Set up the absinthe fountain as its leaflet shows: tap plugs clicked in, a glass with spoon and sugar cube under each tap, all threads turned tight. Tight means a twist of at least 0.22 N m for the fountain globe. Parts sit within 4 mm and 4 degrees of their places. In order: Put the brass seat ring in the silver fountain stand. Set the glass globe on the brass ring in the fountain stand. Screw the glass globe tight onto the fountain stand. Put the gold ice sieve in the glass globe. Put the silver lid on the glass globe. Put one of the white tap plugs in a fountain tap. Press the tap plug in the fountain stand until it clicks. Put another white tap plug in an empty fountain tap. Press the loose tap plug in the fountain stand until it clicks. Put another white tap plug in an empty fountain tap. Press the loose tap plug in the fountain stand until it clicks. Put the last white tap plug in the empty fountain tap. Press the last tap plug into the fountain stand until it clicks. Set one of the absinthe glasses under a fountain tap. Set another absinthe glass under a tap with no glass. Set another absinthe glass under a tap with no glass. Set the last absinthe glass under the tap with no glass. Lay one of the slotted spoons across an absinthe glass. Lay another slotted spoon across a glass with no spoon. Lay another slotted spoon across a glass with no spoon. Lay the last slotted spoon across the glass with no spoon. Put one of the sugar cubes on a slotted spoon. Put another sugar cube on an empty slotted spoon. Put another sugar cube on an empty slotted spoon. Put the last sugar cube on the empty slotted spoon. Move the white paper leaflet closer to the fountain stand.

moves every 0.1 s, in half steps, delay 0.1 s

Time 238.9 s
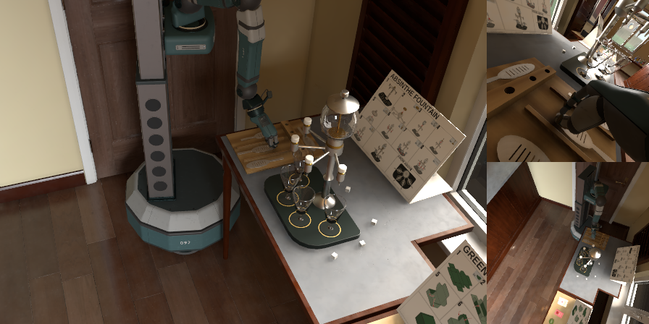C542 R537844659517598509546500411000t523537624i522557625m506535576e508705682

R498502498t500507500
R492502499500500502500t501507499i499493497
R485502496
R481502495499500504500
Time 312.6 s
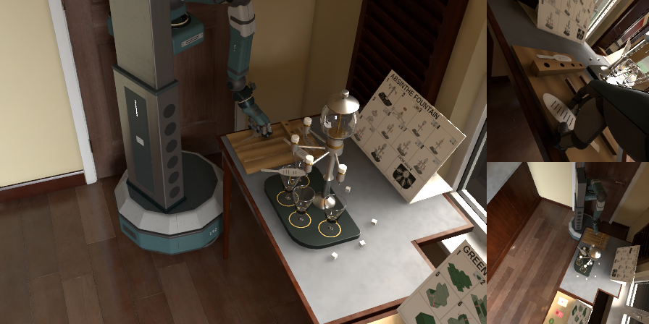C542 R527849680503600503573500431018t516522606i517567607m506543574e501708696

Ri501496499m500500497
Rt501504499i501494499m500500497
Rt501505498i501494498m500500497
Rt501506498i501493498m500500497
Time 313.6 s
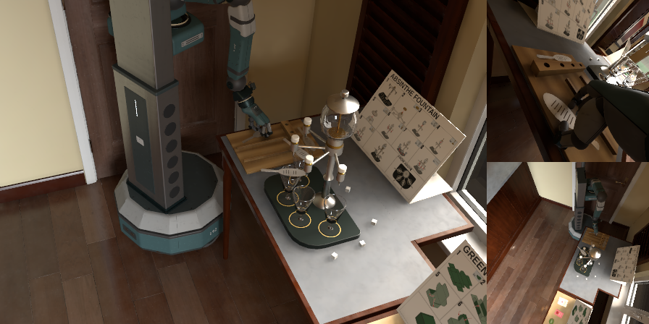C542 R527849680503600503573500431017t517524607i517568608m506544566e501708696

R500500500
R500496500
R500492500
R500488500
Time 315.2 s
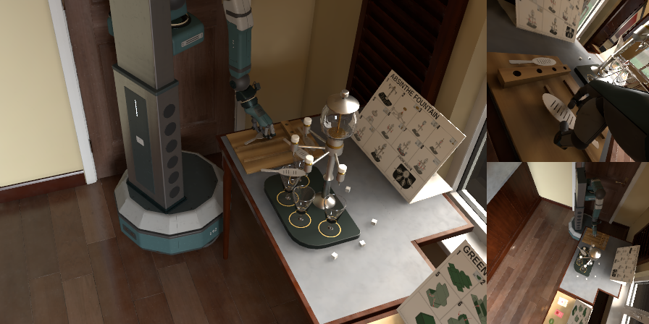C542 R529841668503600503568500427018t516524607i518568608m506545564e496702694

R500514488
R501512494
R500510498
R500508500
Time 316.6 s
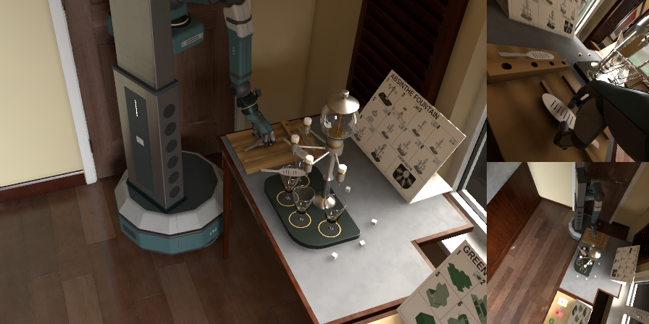C542 R529846664503600503567500426019t516522607i518569608m506545564e496706691

Rm500499507
Rt500499499m500499507
Rt501500499m500500506
hold
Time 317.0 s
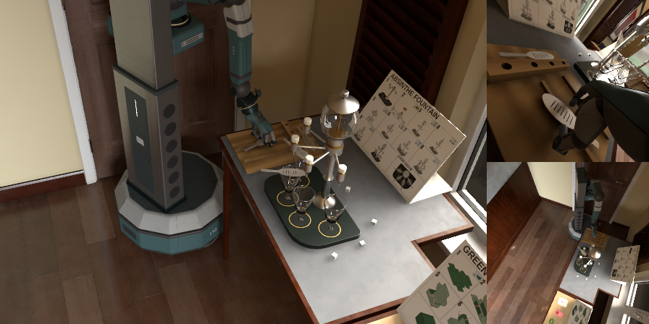C542 R529846664503600503567500426027t515518607i517575608m506544570e496706691

hold
R500500502502504498500m500500501
R500500502503508495500m500500501
R500500502505510495500
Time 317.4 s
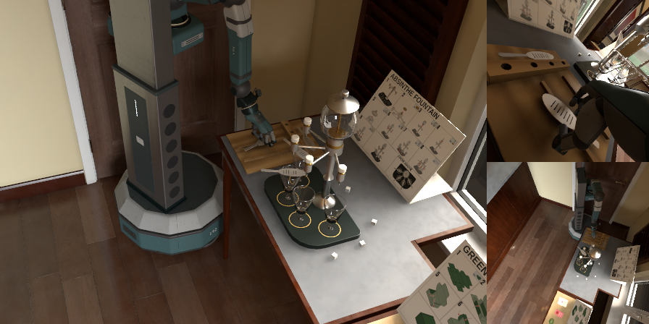C542 R529846665504600503566500425027t516518606i517575608m506544573e496707691

R500500502503508495500
R500502502501506496500
hold
R500502500500500500500
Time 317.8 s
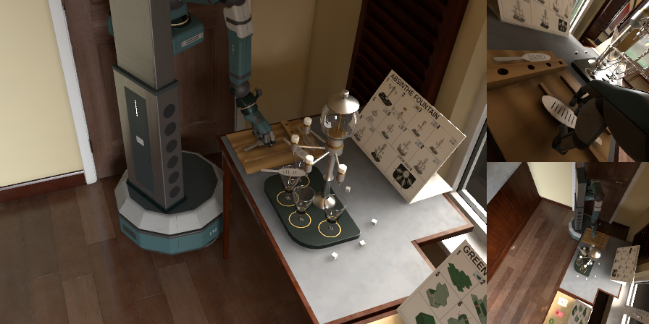C542 R530846665508600506562500421027t516518606i517575608m506544574e496707691

R502504500
hold
R500502500
hold
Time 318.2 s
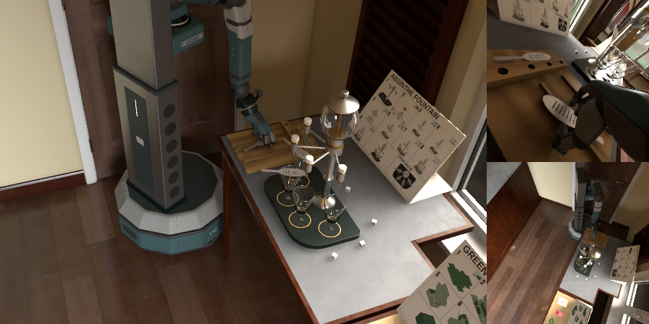C542 R530847665508600506562500421027t516518606i517575608m506544574e496708691

hold
hold
Rt501512500i501488500
hold
Ri501488500
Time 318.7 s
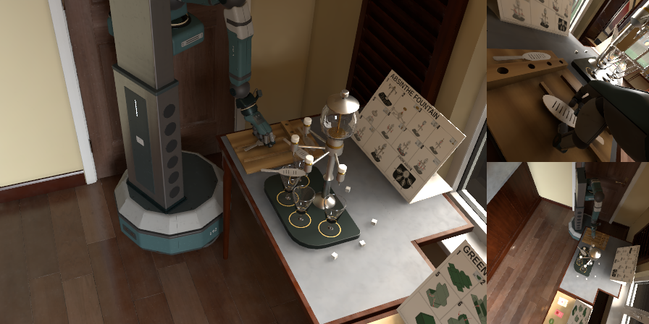C542 R530847665508600506562500421019t517523607i517570608m506544574e496708691

Rt500497500i500499499
Rt500498498i501498497m500500498
Rt500499498i501498497m500500497
R500500500t500504499i500496499m500500497
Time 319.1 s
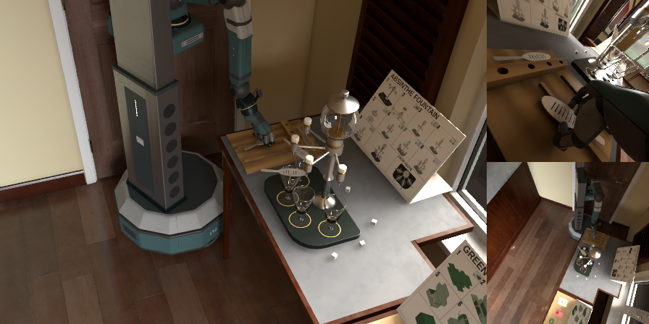C542 R530847665508600506562500421019t517522606i517568607m506544573e496708691

R500496500i500497500m500500497
R500490500m500500497
R500484500m500500497
R500476500m500500497
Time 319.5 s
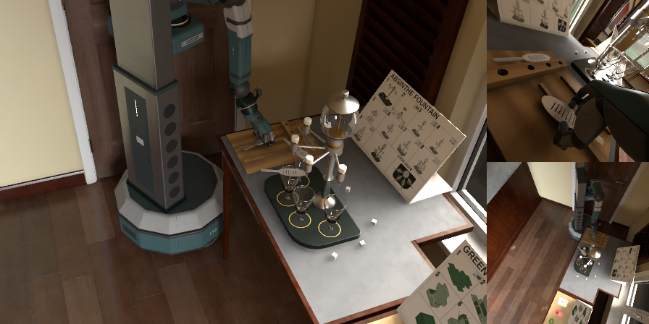C542 R530846665508600506562500421018t517523607i517567608m506544569e496707691

R500470502t500502498m500500497
R500466502
R500466500m500501498
R500470500
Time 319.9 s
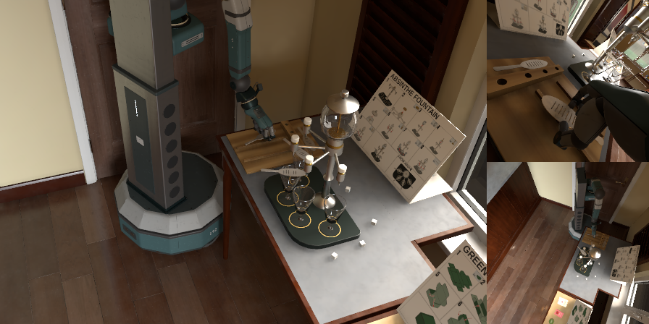C542 R530839665508600506562500421018t517523607i517568608m506544566e494701693

R500476500
R500486500
R500494500
R500498500
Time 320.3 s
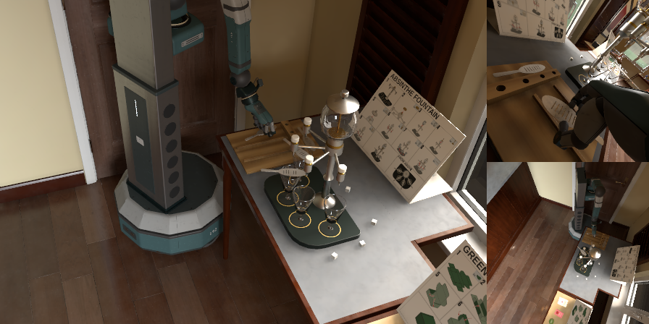C542 R530835665508600506562500421018t517523607i517568608m506545565e493696695

hold
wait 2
R500506500
R500512500
R500522500
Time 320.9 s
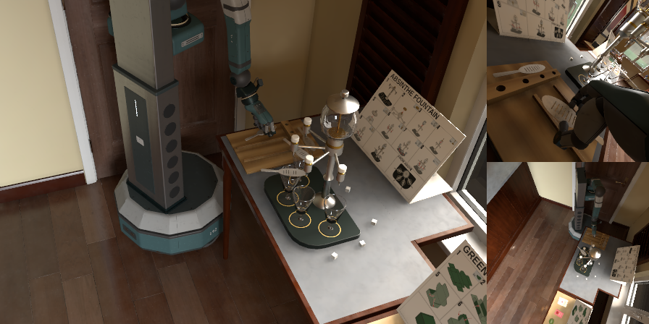C542 R530835665508600506562500421018t517523607i517568608m506545565e493697695

R500532500
R500536500
R500532498
R500526500
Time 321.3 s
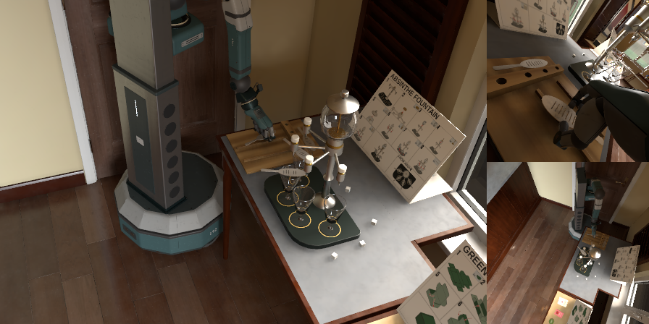C542 R530841665508600506562500421018t517523607i517568608m506545565e495703693

R500520500
R500512500
R500508500
R500504500
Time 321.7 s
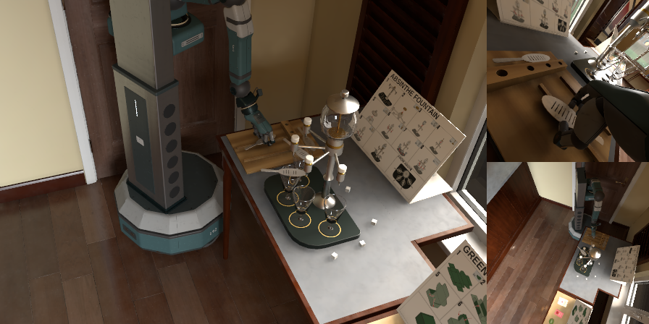C542 R530846665508600506562500421018t517523607i517568608m506545565e496707691

R500502500
hold
hold
Rt500501499i500498499
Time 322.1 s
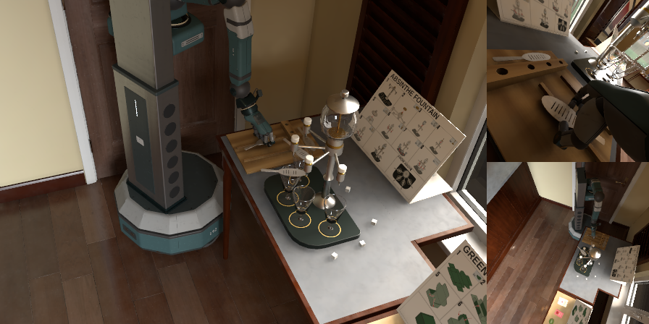C542 R530847665508600506562500421018t517523607i517568608m506545565e496708691

Rt499500500i500499500
Rt500498500i500502500
Rt499495500i499504500
Rt499495501i499505500
Rt500496500
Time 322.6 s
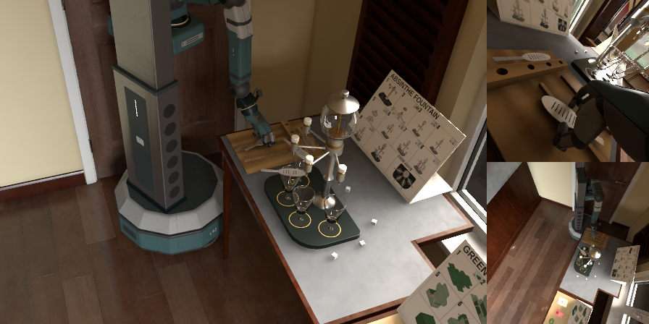C542 R530847665508600506562500421023t516520607i517571608m506545565e496708691

Rt500500499i500503500m500499504
Rt500501499m500499506
Rm500499507
Rm500500505
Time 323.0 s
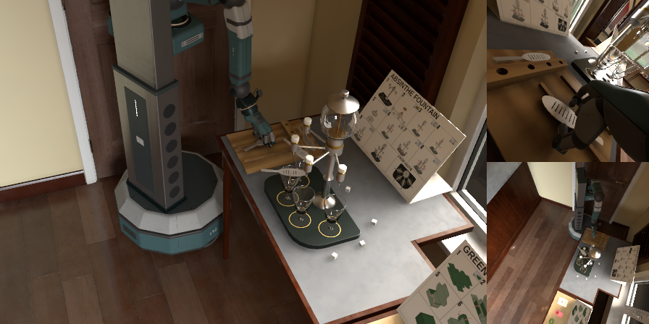C542 R530847665508600506562500421025t516519606i517574608m506544570e496708691

Rm500500503
Rm500500502
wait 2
R500498502
hold
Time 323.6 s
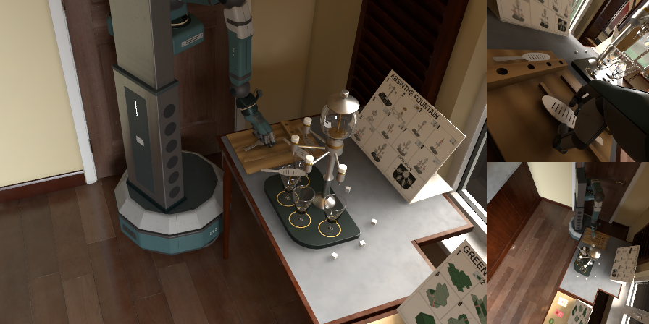C542 R530847665508600506562500421025t516519606i517575608m506543574e496708691

hold
hold
Rt501511500i501488500
hold
Rt501510500i501488500
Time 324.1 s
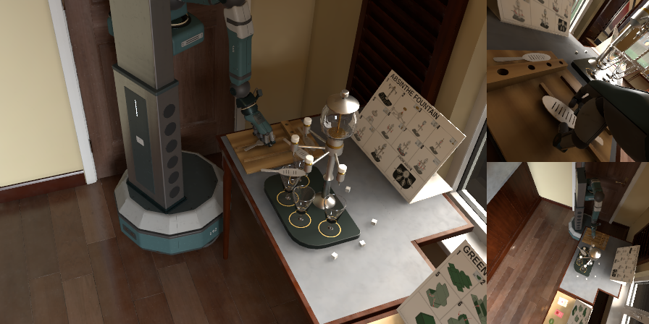C542 R530847665508600506562500421018t516523607i517569608m506543574e496707691

Rt500497499i500499498
Rt500499498i501498497m500500497
Rt500500498
R498500500t500503499i500497499m500500497
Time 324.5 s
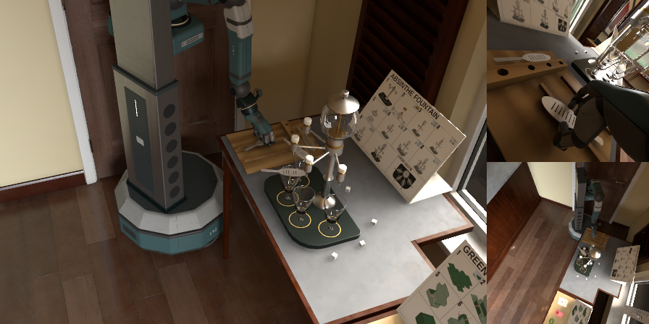C542 R530847665508600506562500421018t516522606i517567607m506544573e496707691

R498496500m500500497
R500490500i500497500m500500497
R500484500m500500497
R500476502m500500497
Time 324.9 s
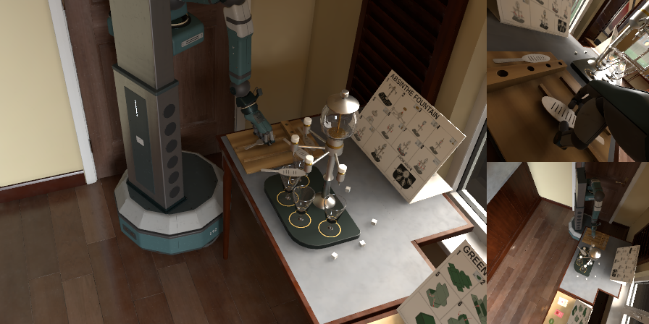C542 R530845665508600506562500421017t517524607i517568608m506544569e496706691

R500470502m500500497
R500466500
R500466500m500501498
R500470500
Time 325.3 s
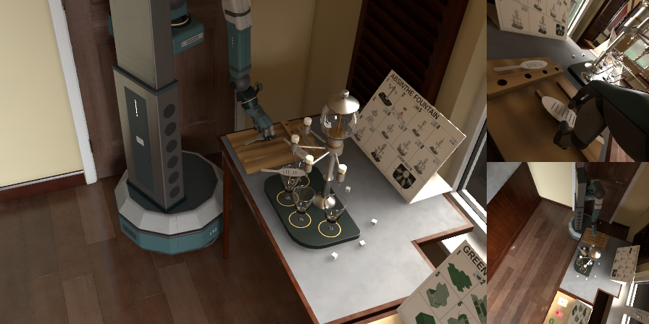C542 R530839665508600506562500421017t517524607i517568608m506544566e494701693

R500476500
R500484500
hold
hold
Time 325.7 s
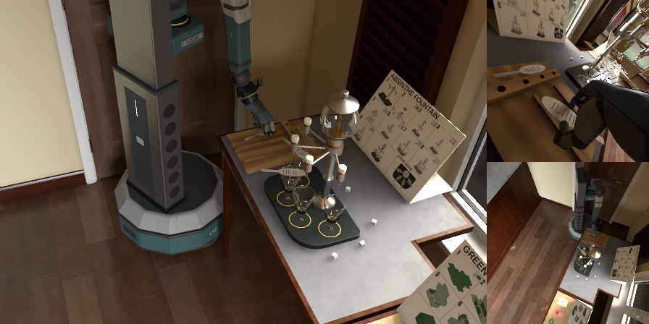C542 R530834665508600506562500421018t517524607i517568608m506545565e493696695

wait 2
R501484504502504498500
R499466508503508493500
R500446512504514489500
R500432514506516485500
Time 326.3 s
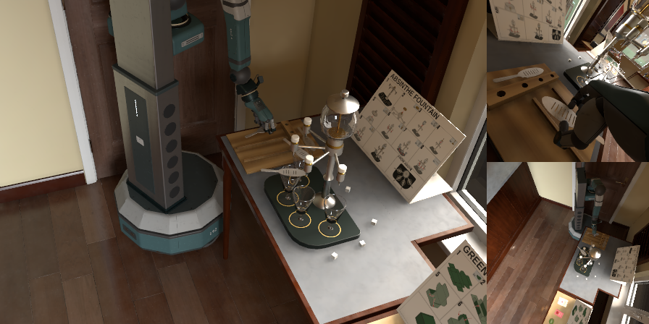C542 R530831666510599507559499419018t517524607i517568608m506545565e491693696

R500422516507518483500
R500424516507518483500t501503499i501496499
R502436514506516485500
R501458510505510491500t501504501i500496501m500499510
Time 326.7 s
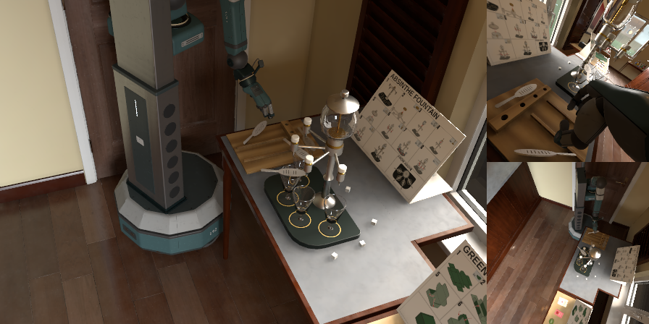C542 R530814669523597509548497412014t517525605i518564607m506545565e485680704

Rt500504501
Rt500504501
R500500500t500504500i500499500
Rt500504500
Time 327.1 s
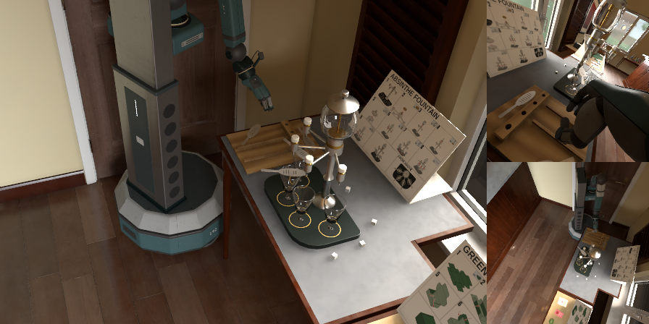C542 R531809671528596510544497410007t517530606i518560608m506543574e482676707

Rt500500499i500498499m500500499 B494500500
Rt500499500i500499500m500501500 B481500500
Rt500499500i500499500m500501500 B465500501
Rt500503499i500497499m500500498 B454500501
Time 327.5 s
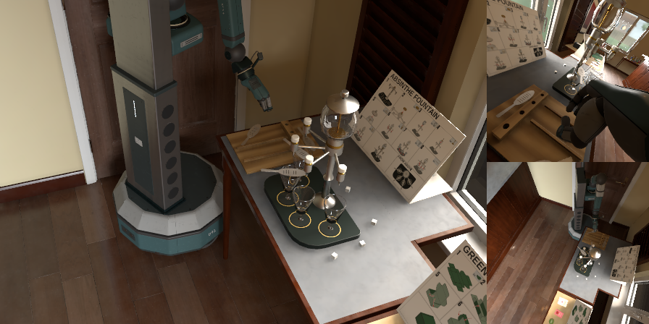C542 R529809669527596510544497410004t517532606i518559607m506544574e480676704

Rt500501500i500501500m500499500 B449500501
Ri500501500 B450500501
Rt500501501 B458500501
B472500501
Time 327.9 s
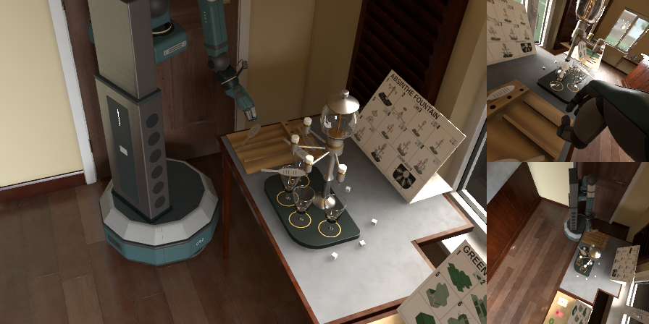C542 R514809653528596510544497410003t517533606i518559608m506543573e466676689

Rt500501500 B488500502
B498500510
B501500525
R500500500 B501500543
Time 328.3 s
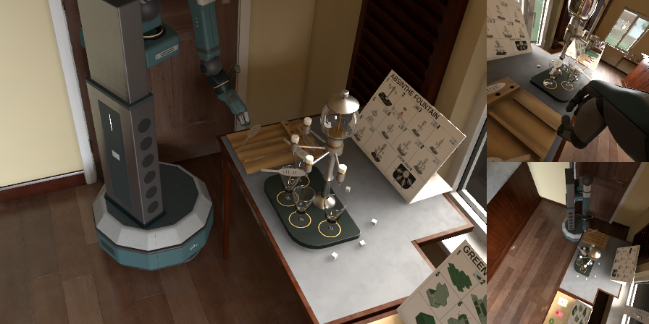C542 R510809649527596511545497411002t517534606i518560608m506543574e461676684

B500500556
B500500563
B500500563
B500500558
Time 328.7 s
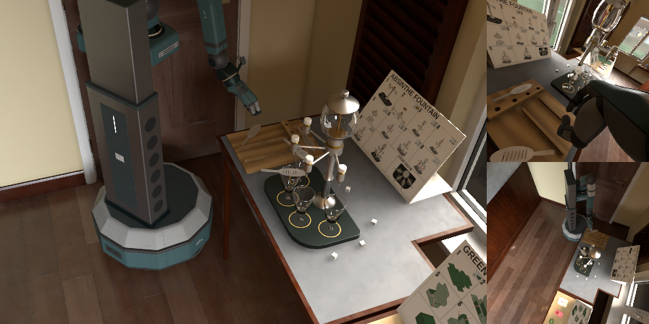C542 R519809666525596515558497419002t517534606i518560608m506543574e465676693

B500500547
B500500530
B500500513
R500500498
